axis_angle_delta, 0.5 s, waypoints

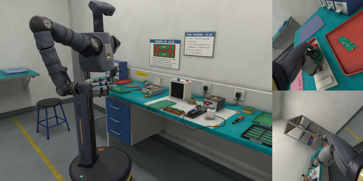R 278 -479 360, 79 59 15, 60 -80 -2, 96, tips 15 -12 123, 21 106 124, 4 106 125, -13 107 122, -28 104 102. L -178 796 5, -3 2 -100, 83 -56 -4, 10, tips 17 -29 106, 18 -64 108, 7 -44 67, -10 -42 60, -22 -41 54. Base. Camera 632 -1345 579, -22 94 -28, 97 23 -1

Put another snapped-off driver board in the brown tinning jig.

right position: 0.0 0.1 0.1; rotation: -0.95 -0.31 0.00 0.1
left position: 3.1 -0.3 3.1; rotation: 0.83 0.24 -0.50 3.5; gripper: 0.0; thumb: 0.1 -0.2 -0.1; index: 0.1 0.4 -0.2; middle: 0.0 0.0 0.0; ring: 0.0 0.1 0.1; little: 0.0 0.0 0.0
base: 0.0 0.0 0.0
